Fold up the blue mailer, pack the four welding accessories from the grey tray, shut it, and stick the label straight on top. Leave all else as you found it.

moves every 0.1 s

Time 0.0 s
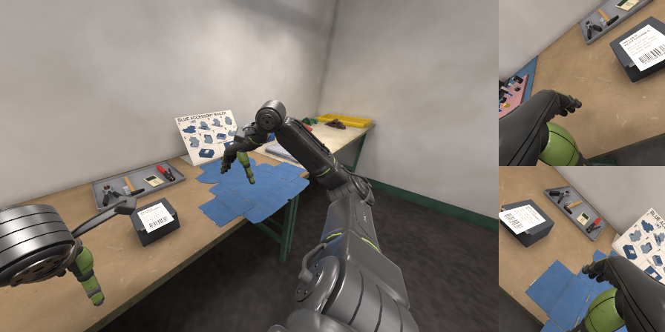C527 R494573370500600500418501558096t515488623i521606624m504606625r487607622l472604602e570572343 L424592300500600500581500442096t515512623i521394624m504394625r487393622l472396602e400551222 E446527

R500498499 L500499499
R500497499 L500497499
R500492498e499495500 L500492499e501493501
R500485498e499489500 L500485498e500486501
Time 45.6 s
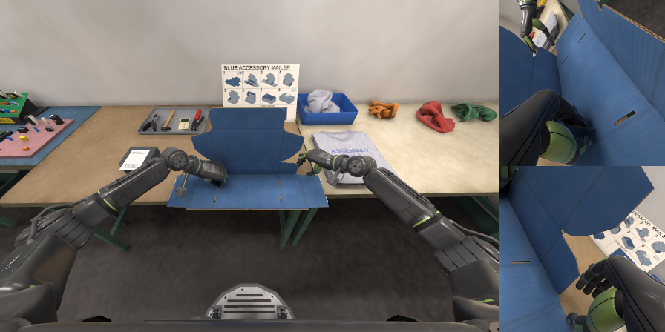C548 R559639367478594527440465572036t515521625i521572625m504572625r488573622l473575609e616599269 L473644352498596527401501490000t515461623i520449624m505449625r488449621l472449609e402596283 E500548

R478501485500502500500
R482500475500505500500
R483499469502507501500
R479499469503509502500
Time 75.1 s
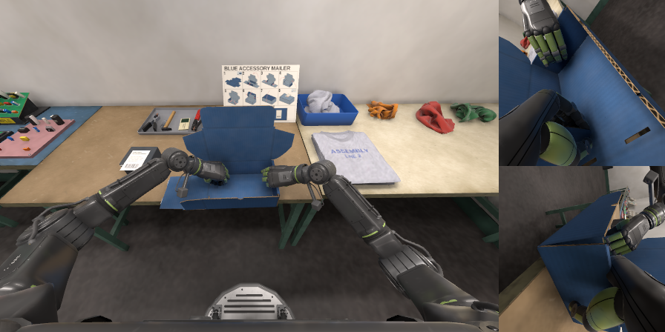C548 R528642353491579560401501484007t519537623i521558625m504560624r488560621l473588609e595616271 L473644353498596527401501489009t514465623i520444622m504439625r487439621l472437609e402596283 E500548

Lt501502501i501491503m500501499r500505500l500504500
R500513499m500501500 Lt501496500i501495502m500503499
R500514499 Lt501493499i500497502m500503499
R500515499 Lm500503499r500501500
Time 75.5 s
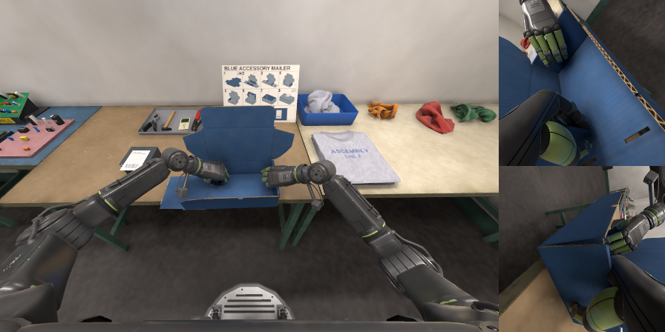C548 R527642353491579560401501484008t519536623i521557624m504561624r488560621l473588609e595616271 L473644353498596527401501489007t514464623i520443623m504442624r487444621l472441609e402596283 E500548

hold
Rt498505499i500498500 Lt502496499m500501500r500501500l500501500
Rt500502500i500499500l500501500 Lt501498500i501496502
Rt500499500i500501500r500501500 Lt501499500i501495502m500499501
Rl499500500 Lt501500500
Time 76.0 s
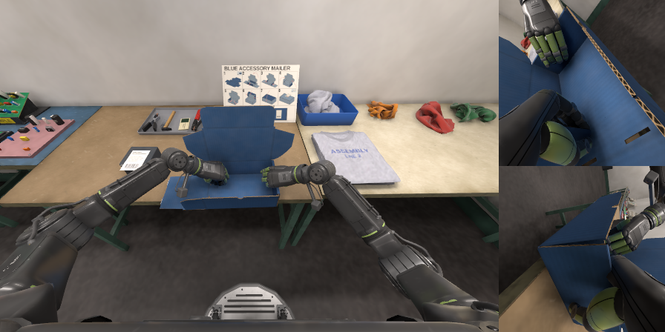C548 R527642353490579560401500484009t518534624i521557624m504561624r488560621l472589609e595616271 L473644353498596527401501489006t514464623i520444623m504443624r487444621l472442609e402596283 E500548

Rl500494501 Lt501501501
Rl500492501 Li501494502
Rt500502499l501491500 Lt501502501
R502513499t500500499i500502500m500503500r500502500l500496500
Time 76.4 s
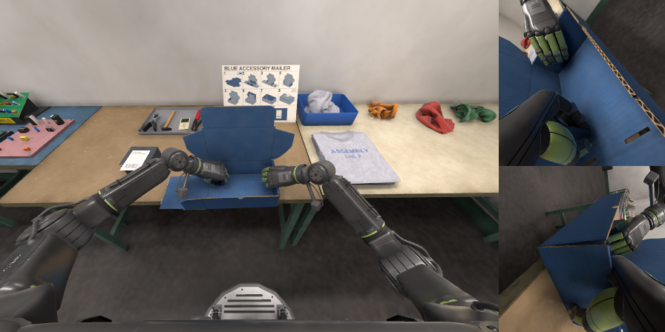C548 R527642353490579560401500483011t518533623i521558624m504561624r488561621l472580610e595616271 L473644353498596527401501489006t514464623i520443623m504442625r487444621l472442609e402596283 E500548

R502506498501501499500l500494500
R502497496498503500500t500498500i500504500m500504500r500504500l500495500
R501489495495504500500l500494500
R501481495492505500500t499495501i500507501m500504501r500505500l500496499 Lt501503501
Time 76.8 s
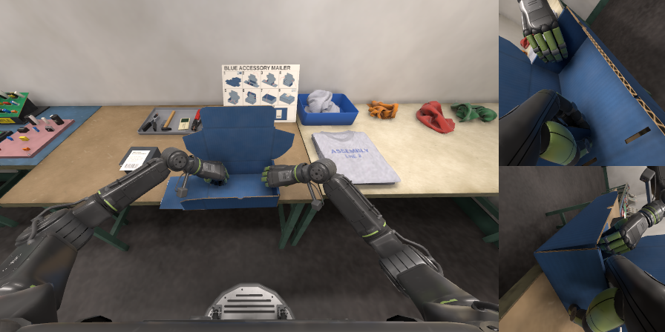C548 R527640351493582556401500487016t518532623i521562624m504565624r488565621l472574610e595616271 L473644353498596527401501489006t514464623i520444623m504442625r487444621l472442609e402596283 E500548

R500477496488506499500t498494501i500506501m500504501r500504501
R500474497485507499500t498494501i500505501r500504501
R500469497483505499500t498496501i500503500
R497466498483504499500t498496500i500503500m500502500r500502500l500502500
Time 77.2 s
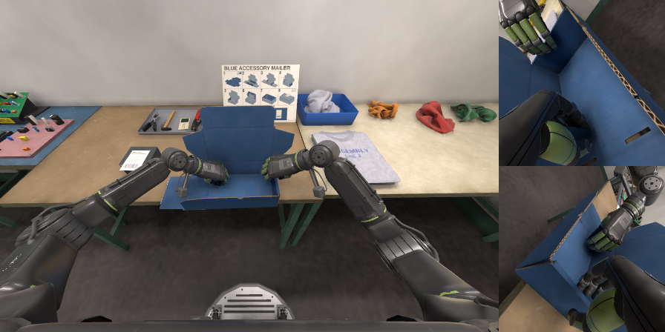C548 R528629349498592538400500496028t516526624i521568625m504569625r488569622l472571609e594610280 L473644353498596527401501489006t514464623i520444623m504442625r487444621l472442609e402596283 E500548

R487472499484503498500
R474483499485501498500t499497500i500503500m500503500r500503500l500503500
R464497499487501498500
R461510499489501498500i500502500 Lt500502501i500495502
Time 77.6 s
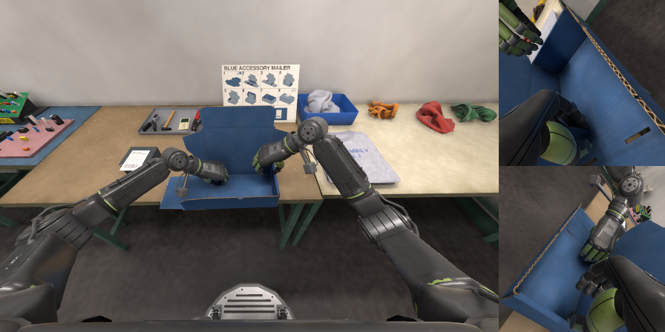C548 R518622347502599517400502499034t515522624i521571625m504572625r488572622l472574609e584604292 L473644353498596527401501489006t514464623i520444623m504442625r487444621l472442609e402596283 E500548

R472527499492500498500t500499500 L499511497t500501500i500498501
R486540501495500499500 L499509497i500499500m500499500r500499500l500499500
R495543503 L499507498t500503500i500497500m500497500r500497500l500497500
R497537505499502501500 L499505498t500501500i500499500m500499500r500499500l500499500
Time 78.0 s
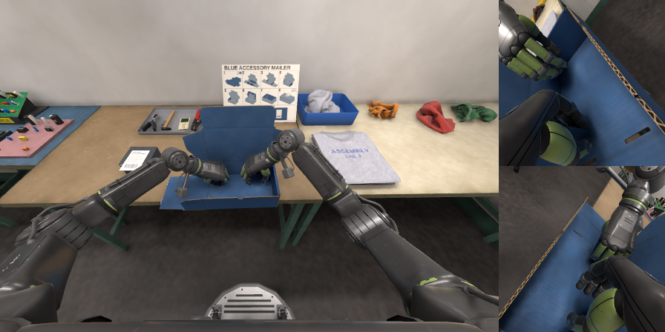C548 R510637347504600507400504499035t515522624i521572625m504572625r488573622l472574609e576607291 L473644352498596526401501489007t514464623i520443622m504441625r487443621l472441609e402596282 E500548

R498531507 L499502498t500504501i500497501m500497500r500497500l500497500
R499524508501502500500 L500500498t500505501i501496501r500497500
R500514505501502500500 L500500498t501506501i501495501
Lm500499500r500499500l500499500
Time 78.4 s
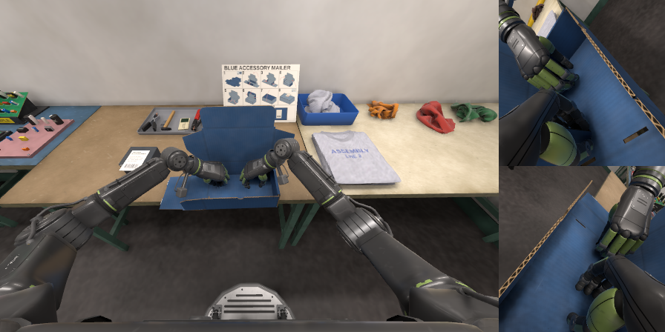C548 R508645350502600507400502501034t515521624i522569624m504572625r488573622l472574609e574609291 L473644352497597526401500489014t514469624i521440623m504438625r487440621l472438609e402596282 E500548

Ri499504502m500501500 Lt500501500i500497501
Ri499505502 Lt500499500
Ri499506502 L500497500501500500500t500500499i500496501m500498500r500499500l500498500
Ri498507502 L495479495507498500500
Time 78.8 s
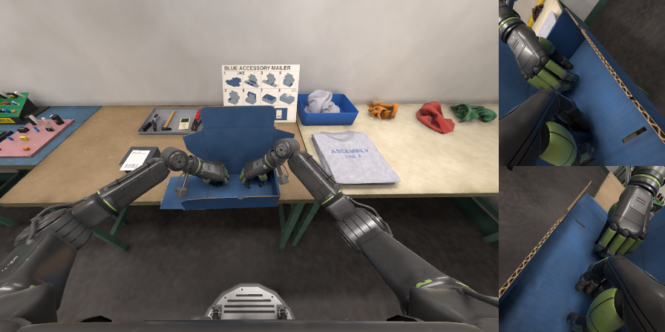C548 R508645350502600507400501501034t515521624i522568624m504573625r488573622l472574609e574609291 L472644352498596526401500489017t515470624i521438624m504438625r487440621l472437609e402596282 E500548

Ri498508502 L489460490513496500500t500503500i500497500m500495500r500492500l500493500
Ri498509502 L486452487515496500500i500499501l500493500e469480480
Ri498509502 L487455487513495500500t500504501i500497501m500496500r500493500l500494500
Ri499510502 L488468486506492499500i500497501l500497500
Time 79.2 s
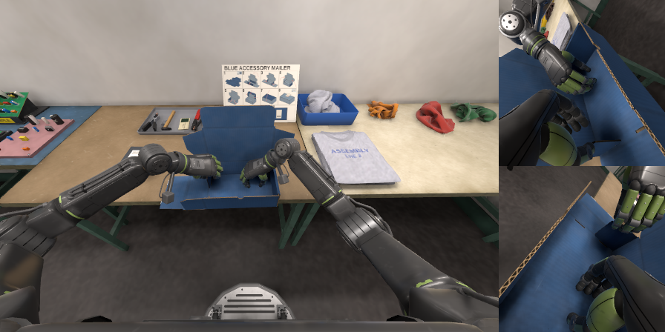C548 R508645351502600507400501501034t515521624i521569624m504573625r488573622l472574609e574609291 L467625347495589545401503483024t514473624i521434625m504433625r487432621l473430609e390589275 E500548

Ri499510502 L490482486498489496500t501503501i500497501m500498501r500498500l500498500
Ri499511502 L491492486493486495500i500498500
L491497485491485495500t500502500i500498500m500498500r500499500l500498500
Ri499511502 L491498485490485494500t500501500l500499500
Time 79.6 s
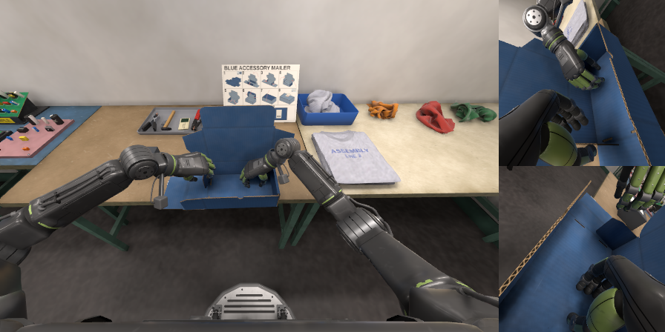C548 R509645351501600507400501502035t515521624i520570625m504573625r488573622l472574609e574609291 L462620340493592537407508464030t515476625i521431625m504431626r487430621l473428609e385586269 E500548

Ri500511502 L491498485490485494500t500501500i500498500m500498500r500499500l500499500
Ri500511502 L491498485490485495500t500501500m500499500r500499500
Ri500511502 L491498484489485495500t500501500m500499500r500498500l500499500
L491498485490485494500t500501500i500499500l500499500
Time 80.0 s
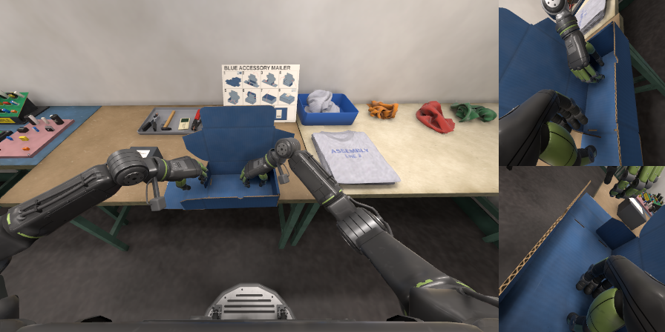C548 R509645351501600507400501502035t515521624i521571626m504573625r488573622l472574609e574609291 L458619333495598521418508443033t515477624i521429625m504429625r487429621l473427609e382584264 E500548

Ri500512501 L490499485490485494500t500501500i500499500m500499500l500498500
Ri500512501 L490499485490486494500t500501500i500499500m500499500
L491501486491488495500
Ri500512501 L494511491494492496500
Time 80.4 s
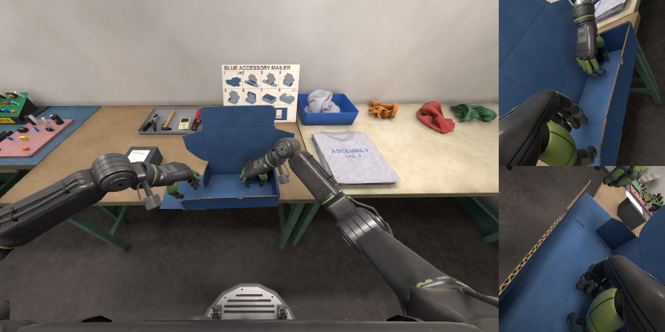C548 R509645351501600507400501502035t515521624i521571625m504573625r488573622l472574609e574609291 L454620326501600507433505426035t515478624i521428625m504428625r487428621l473425609e379581258 E500548

L496520496497498497500
Ri500512501 L499527502499503498500
L502528509500506499500
Ri500513501 L506522520499507501500
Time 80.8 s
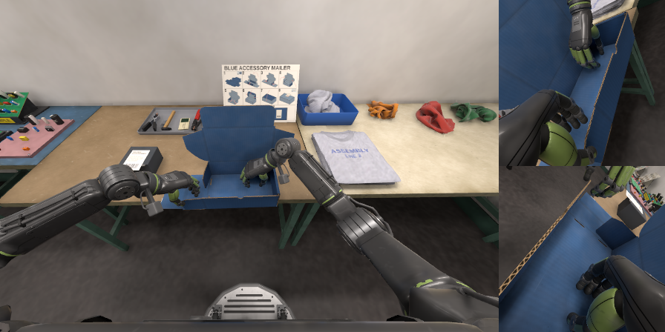C548 R509645351502600507400501502036t515521624i521572625m504573625r488573622l472574609e574609291 L454630326504600504432506427035t515478624i521428625m504428625r487428621l473425609e379583256 E500548

L509513529498508502500
L515506533497508503500
L521503531497508504500
L529501523498508504500
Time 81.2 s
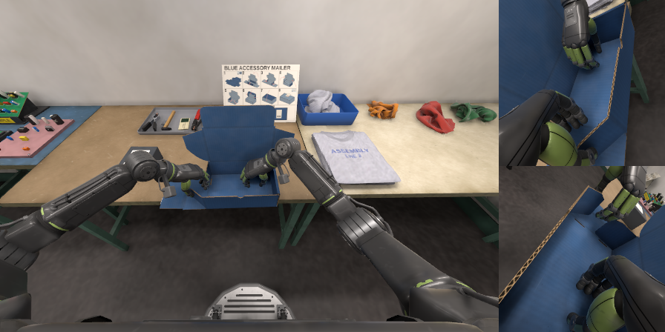C548 R509645351502600507400501502036t515521624i520572625m504573625r488573622l472574609e574609291 L459634338500600499423500436037t515480625i521428625m504428625r487429621l473425609e389591270 E500548

Ri501512502 L534500515498508504500
L536500505497508505500r500497501
L537499495497509504500t501497499
L535499484498508503500r500498501
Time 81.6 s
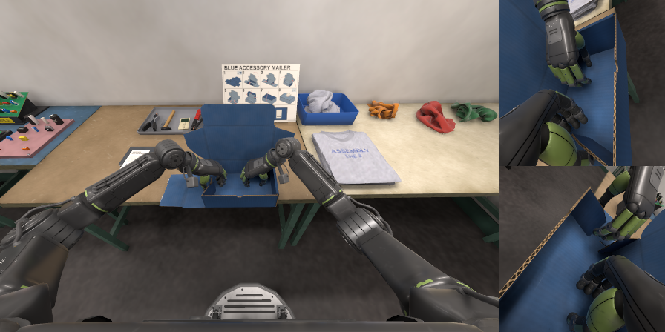C548 R509645351501600507400501502036t515521624i521573625m504573625r488573622l472574609e574609291 L474634341494600496416493446037t514480624i521428625m504428625r487427622l473425609e400594282 E500548

L530500479498505503500t502496499r500499500
Ri501511501 L518500485499503502500t502497500
Lr500501499
hold
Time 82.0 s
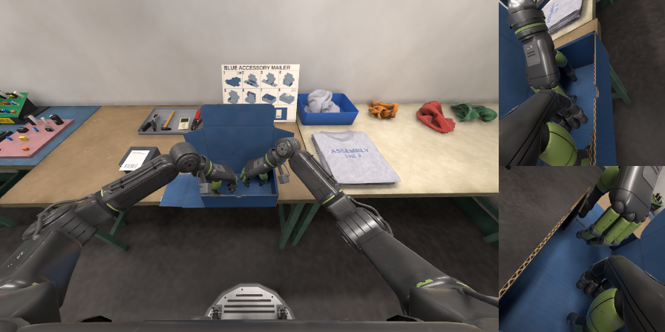C548 R509645351501600507400501502037t515521624i521574626m504573625r488573622l472574609e574609291 L482634335490599495413489451034t515477624i521428625m504428625r487427622l473425609e404595285 E500548

Ri501510501 Lt501500501
Lt501501501
Ri501510501
Ri501509501 Lt501501500
